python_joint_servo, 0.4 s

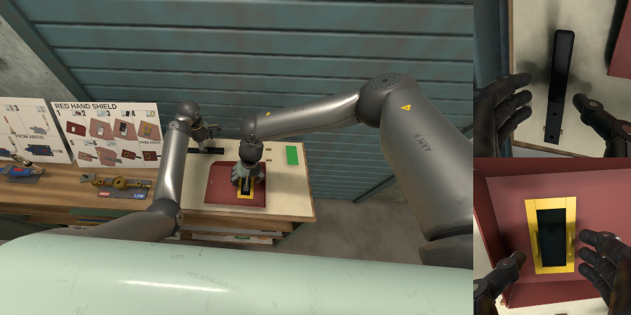R joints 86 7 -121 91 -58 -5 83, 461 -11 71, 1 1 -100, -2 100 1, 61, tips 0 -39 145, 23 39 146, 0 39 147, -23 39 146. L joints 23 -5 7 80 -25 -93 22, 628 185 84, 16 -9 -98, -99 -4 -16, 47, tips 0 34 145, 23 -32 146, 0 -32 146, -23 -32 146. Torso joints 908. Base. Head 4 57. Camera 126 6 771, 53 4 -84, 8 -100 0
right.servo_j([1.502, 0.121, -2.116, 1.591, -1.004, -0.093, 1.450])
right.gripper.move(0.061)
right.move_thumb(0.000, -0.039, 0.145)
right.move_index(0.023, 0.039, 0.146)
right.move_middle(0.000, 0.039, 0.147)
right.move_ring(-0.023, 0.039, 0.146)
left.servo_j([0.405, -0.090, 0.115, 1.390, -0.434, -1.631, 0.381])
left.gripper.move(0.047)
left.move_thumb(0.000, 0.034, 0.145)
left.move_index(0.023, -0.032, 0.146)
left.move_middle(0.000, -0.032, 0.146)
left.move_ring(-0.023, -0.032, 0.146)
torso.move(0.908)
base.move(0.000, 0.000, 0.000)
head.move(0.076, 1.001)

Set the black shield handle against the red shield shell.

right.move_middle(0.000, 0.038, 0.146)
right.move_ring(-0.023, 0.038, 0.146)
left.servo_j([0.389, -0.072, 0.099, 1.326, -0.433, -1.547, 0.369])
left.gripper.move(0.048)
left.move_thumb(0.000, 0.034, 0.144)
head.move(0.073, 1.001)
